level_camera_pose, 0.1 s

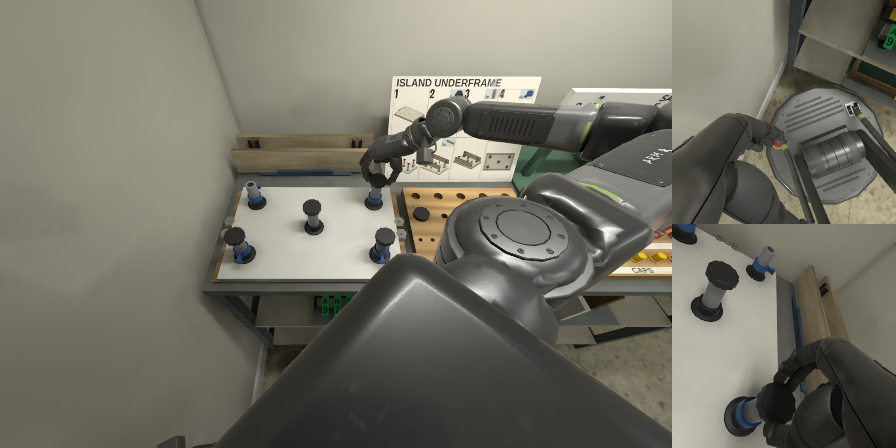R 115 466 481, -1 100 2, -92 -2 39, 38, tips 14 20 124, 24 72 125, 6 72 125, -10 43 56, -22 41 51. L -179 628 -104, 68 71 -17, 56 -66 -51, 96, tips 15 12 123, 21 -106 124, 4 -106 125, -13 -107 122, -28 -104 102. Base. Head -46 54. Camera 1418, 1 81 58, 100 -1 0
R529617370499600502408498539038t500500500i500500500m500500500r500500500l500500500 L455657224568571483556434449096t500500500i500500500m500500500r500500500l500500500 B500500500 E500500

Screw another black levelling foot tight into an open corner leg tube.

R529617370499600503424497564023t503516497i498491498m500492498l500501500 E501499
